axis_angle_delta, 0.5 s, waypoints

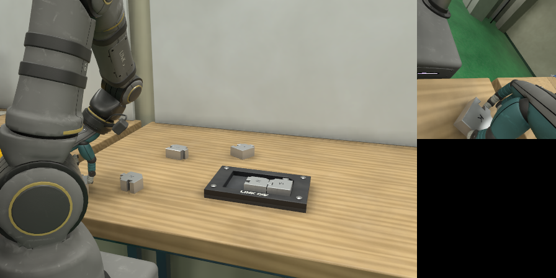R 306 145 26, 0 0 -100, -53 85 0, 24, tips 13 13 105, 12 64 105, 5 36 54. Base. Camera -273 -325 341, 90 29 -31, 31 -95 0

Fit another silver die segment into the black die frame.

position: 2.0 -6.8 5.0; rotation: 0.02 0.01 -1.00 30.2; gripper: 1.0; thumb: 0.1 1.5 -0.3; index: 0.2 -1.5 -0.3; middle: 0.0 0.1 -0.1
base: 0.0 0.0 0.0
